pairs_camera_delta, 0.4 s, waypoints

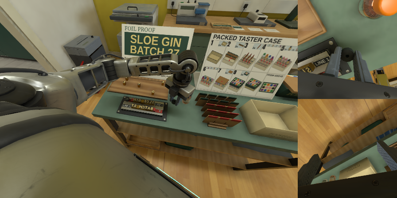R 418 156 130, 0 62 79, -85 -41 32, 110. L 126 10 487, 1 62 79, 66 59 -47, 24. Base. Head 31 52. Camera 454, 0 -62 -79

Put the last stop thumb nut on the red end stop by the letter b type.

R: position x=+0 y=+0 z=+0 | L: position x=-37 y=+13 z=-13 rotation rx=-0.3 ry=-30.2 rz=-38.1 grip=-24 | base forward=+0 left=+0 turn_left=+0.0 | head pan=-0.1 tilt=+0.0
